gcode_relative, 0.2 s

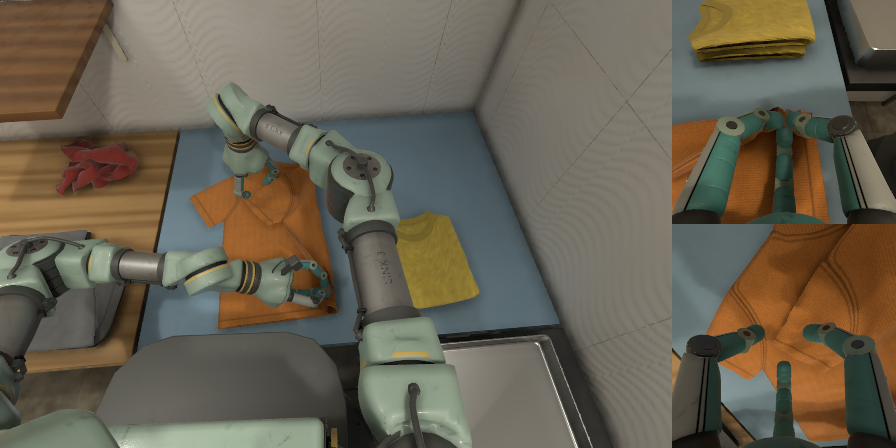R 619 37 65, 10 8 -99, -76 -64 -13, 47, tips 0 -32 146, 28 15 147, -28 16 147. L 353 -127 42, 5 -82 -57, -85 -33 40, 2, tips 0 10 143, 8 -4 142, -7 -4 142. Base. Camera 93 -147 729, 52 -1 -86, -3 -100 0

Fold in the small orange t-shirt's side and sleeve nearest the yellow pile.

T1 G91 G1 X0.0 Y0.0 Z0.0 A0.0 B0.0 C0.0 S47.6
T2 G91 G1 X0.1 Y1.1 Z1.0 A-1.0 B-0.2 C0.0 S19.6
